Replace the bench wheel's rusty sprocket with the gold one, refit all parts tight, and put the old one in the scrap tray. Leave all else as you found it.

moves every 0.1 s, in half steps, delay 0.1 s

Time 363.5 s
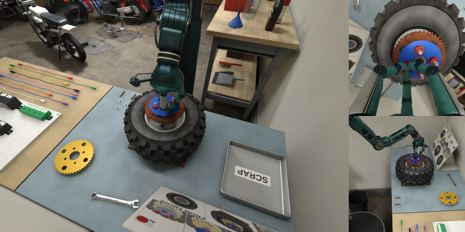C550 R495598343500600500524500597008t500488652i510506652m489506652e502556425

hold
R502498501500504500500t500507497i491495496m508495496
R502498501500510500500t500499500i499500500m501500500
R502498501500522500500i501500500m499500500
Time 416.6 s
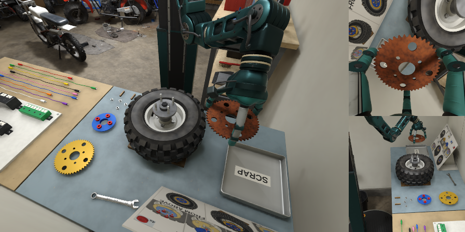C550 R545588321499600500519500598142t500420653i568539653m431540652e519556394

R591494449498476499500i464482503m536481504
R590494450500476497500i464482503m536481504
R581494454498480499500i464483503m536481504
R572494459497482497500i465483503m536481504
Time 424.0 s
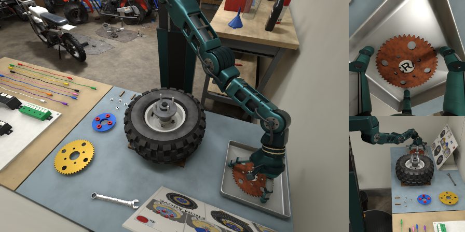C550 R575647303500600500492500600148t500412651i575543651m424544651e538575375

R499492502
R499494502t500499500
hold
hold
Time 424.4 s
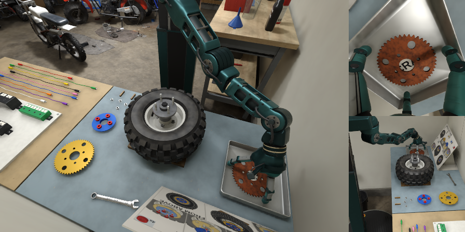C550 R575646303500600499492501600148t500409649i578545650m422545649e538577375

hold
hold
hold
R500500500
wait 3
R500494500e501492498
R500482500e501480498
R500470500e500470500
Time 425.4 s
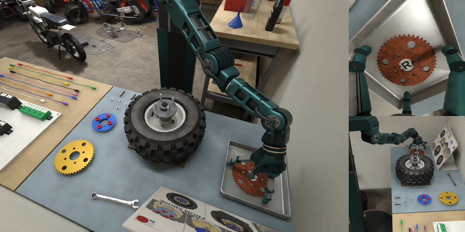C550 R575645303500600500492500600148t500409649i578545650m422545649e538576375

R500462500e500462500
R500454500e499462502
R500448500e497466503
R499456502e499466502
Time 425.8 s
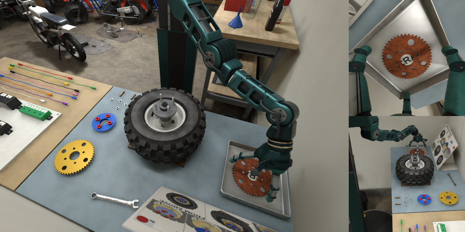C550 R575637303500600499492501600148t500409649i578545650m422545649e538568375

R500460500e500462500
R500464500e500462500
R500464500e500462500
R500462500e500462500
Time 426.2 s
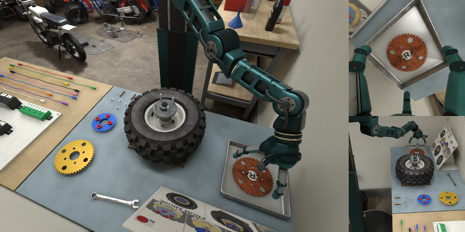C550 R575628303500600500492500600148t500409649i578545650m422545649e538560376

R500462500e500462500
R500462500e500462500
R499464502e500462500
R499462502e500460500
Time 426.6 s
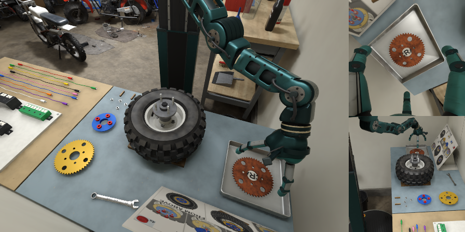C550 R576619303500600500492500600148t500409649i578545650m422545649e538552376

R500458500e500458500
R500458500e500460500
R500460500e500460500
R500460500e500460500
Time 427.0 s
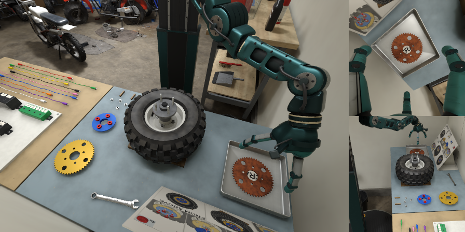C550 R575610303500600500492500600148t500409649i578545650m422545649e538543376

R500460500e500460500
R500460500e500460500
R500464500e500460500
R500468500e500460500
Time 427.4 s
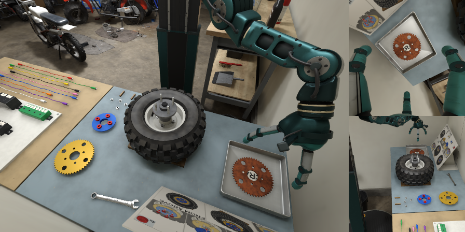C550 R576601303500600500492500600148t500409649i578545650m422545649e538534376

R500476500e500458497
R500486500e500472497
Re500492500
hold
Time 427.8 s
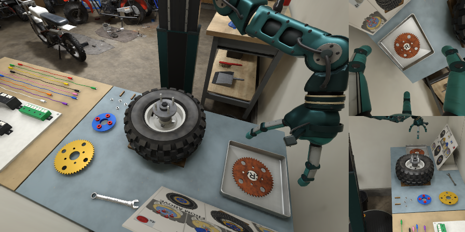C550 R576596303500600500492500600148t500409649i578545650m422545649e538526375

hold
hold
R500482500t500499499i501501499m499501499
R497468500i502501498m498501498
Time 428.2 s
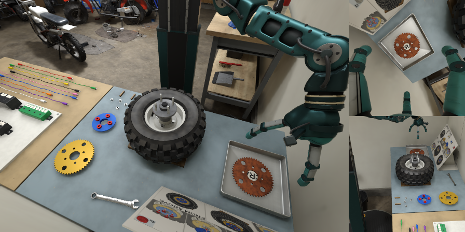C550 R576596303500600500492500600148t500409649i578545650m422545649e538526375

R480460502500502500500t500498499m498501499
R459460505500506500500
R431476507500512500500
R406492509502516501500
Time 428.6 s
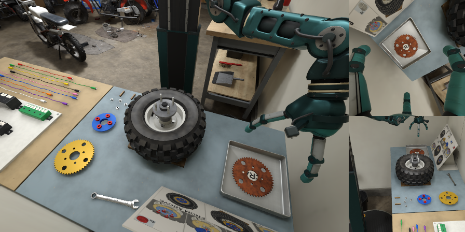C550 R571588304500600499494501600148t500408648i579546648m420546648e535533378

R394500510503518500500
R394502510500518500500
R394502510502518501500
R394500510502518501500
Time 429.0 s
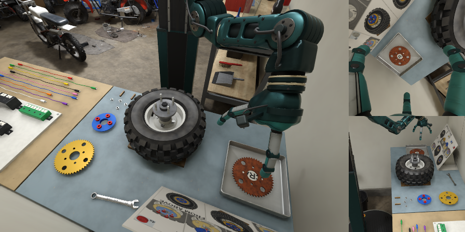C550 R549587306500600499507501600148t500407648i579546648m420546648e523545382

R396500511502518501500
R396502511502518501500
R396502508500518500500
R394502510502520501500
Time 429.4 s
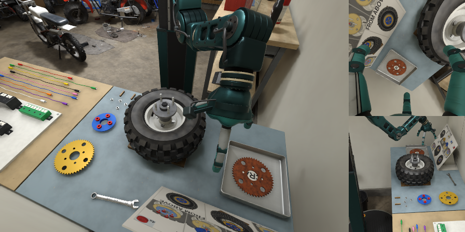C550 R526588308500600500521500598148t500407648i579546648m420546648e512552386

R396500511502518501500
R396500511500518500500
R396500508499518502500
R397500510500518503500
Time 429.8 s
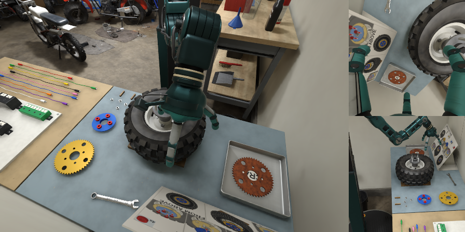C550 R503588311501600500535500594148t500407648i579546648m420546648e502555388

R396500511502518501500
R396502511502518501500
R394502510500518500500
R396500508500518500500
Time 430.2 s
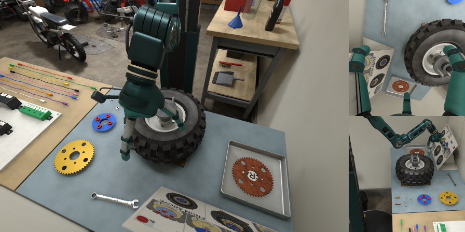C550 R480588313500600500548500588148t500407648i579546648m420546648e492556389

R397500510500518500500
R396500511499520502500
R394500510500520503500
R396500511502518501500
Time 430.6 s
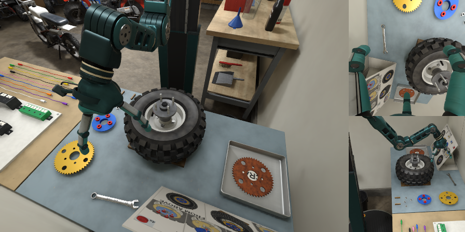C550 R456588315501600500560500580148t500407648i579546648m420546648e483555389

R396500511500518500500
R396500511499518502500
R396500508499518502500
R397502510500520500500
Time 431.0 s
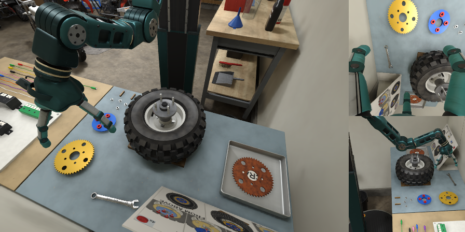C550 R433588318501600500570500571148t500407648i579546648m420546648e472550387

R404502510500524500500
R411506509500526503500
R417512508500516503500
R425518507
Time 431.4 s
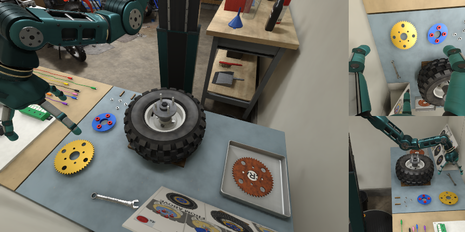C550 R411589320501600500582499557148t500407648i579546648m420546648e461543384

R452522504
R480522502499500502500
R494514500
R500506500
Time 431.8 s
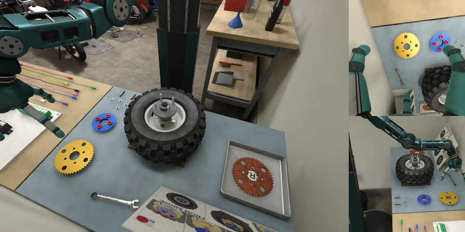C550 R400594321501600501583499556148t500407648i579546648m420546648e455537383

hold
R500502500
hold
hold
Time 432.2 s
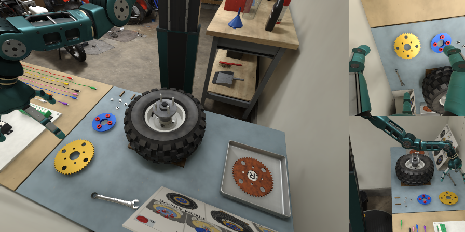C550 R400595321500600500583500556148t500407648i579546648m420546648e455537383

hold
R501506498
R501518498e500518500
R500530500e502536501
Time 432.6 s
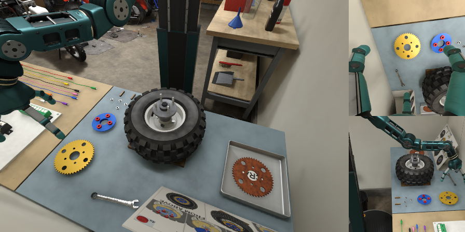C550 R400596321500600500583500556148t500407648i579546648m420546648e455537383

R500542500e502544501
R500550500e500542500
R500554500e500540500
R500546500e500540500
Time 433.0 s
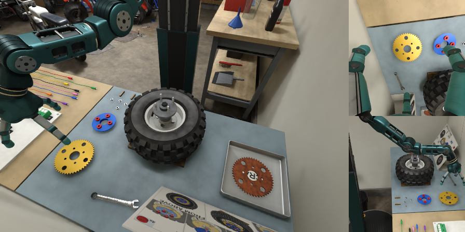C550 R400605321500600500583500556148t500407648i579546648m420546648e455545383

R500538500e500542500
R500538500e500544500
R500544500e500544500
R500542500e500544500
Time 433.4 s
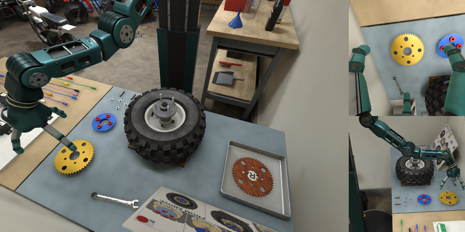C550 R400614321500600500583500556148t500407648i579546648m420546648e455555383

R500542500e500544500
R500544500e500544500
R500544500e500544500
R500542500e500544500
